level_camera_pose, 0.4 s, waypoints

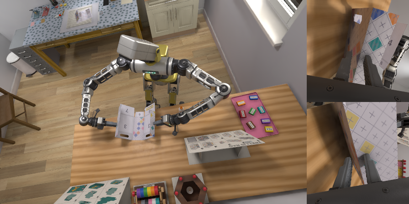R -450 1072 366, 87 48 -3, 48 -88 -1, 24. L -151 1073 357, -88 48 2, -48 -88 1, 24. Base. Camera 1178, -14 89 44, 99 16 0
R387768341587548497548412499024 L462768339412548502452412501024 B500500500

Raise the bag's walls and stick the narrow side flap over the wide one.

R399761341585553498553415499024 L450760339414551502449414501024
